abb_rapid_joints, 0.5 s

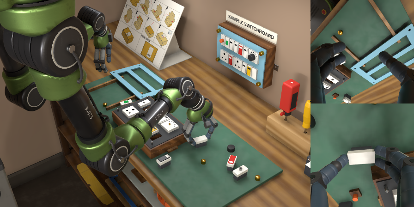R joints -21 10 86 -24 -62 -141, 567 -78 49, 1 0 -100, -97 23 -1, 42, tips 0 -31 146, 12 28 147, -12 28 147. L joints 20 -2 119 -15 -80 -159, 461 386 166, 0 0 -100, 73 69 0, 56, tips 0 37 146, 12 -36 146, -12 -36 147. Torso joints 739. Base. Camera -122 -948 1006, 41 69 -59, 84 -55 -6
T_ROB_R: MoveAbsJ [-20.9,9.5,85.9,-24.3,-62.5,-140.9], vmax, fine, tool0;
T_ROB_R: g_MoveTo 42.4;
T_ROB_R: Set_thumb [0.0,-31.4,146.0];
T_ROB_R: Set_index [11.5,28.2,146.6];
T_ROB_R: Set_middle [-11.5,28.1,147.0];
T_ROB_L: MoveAbsJ [19.5,-1.6,119.2,-15.2,-80.5,-158.7], vmax, fine, tool0;
T_ROB_L: g_MoveTo 55.9;
T_ROB_L: Set_thumb [0.0,37.2,145.7];
T_ROB_L: Set_index [11.5,-35.7,146.3];
T_ROB_L: Set_middle [-11.5,-35.9,146.5];
Set_torso [739.2];
Set_base [0.0,0.0,0.0];

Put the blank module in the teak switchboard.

T_ROB_R: MoveAbsJ [-21.8,9.0,92.8,-23.2,-68.5,-143.6], vmax, fine, tool0;
T_ROB_R: g_MoveTo 24.4;
T_ROB_R: Set_thumb [0.0,-11.3,139.0];
T_ROB_R: Set_index [11.5,13.1,142.5];
T_ROB_R: Set_middle [-11.5,12.1,142.4];
T_ROB_L: g_MoveTo 56.3;
T_ROB_L: Set_thumb [0.0,36.9,145.8];
T_ROB_L: Set_index [11.5,-36.1,146.4];
T_ROB_L: Set_middle [-11.5,-36.2,146.6];
Set_base [0.2,0.1,0.0];
